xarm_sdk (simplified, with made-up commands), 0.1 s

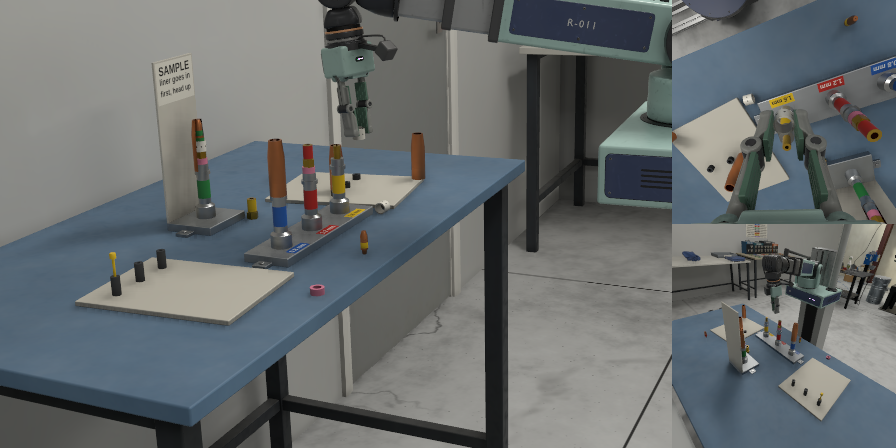R 556 181 1011, -13 4 -99, 32 95 -1, 19. Camera -205 1782 1388, 43 -85 -29, -90 -44 -5
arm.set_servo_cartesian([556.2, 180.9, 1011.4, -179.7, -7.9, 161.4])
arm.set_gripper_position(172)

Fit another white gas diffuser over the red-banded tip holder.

arm.set_servo_cartesian([589.7, 235.9, 1039.1, -180.2, -8.0, 168.7])
arm.set_gripper_position(87)
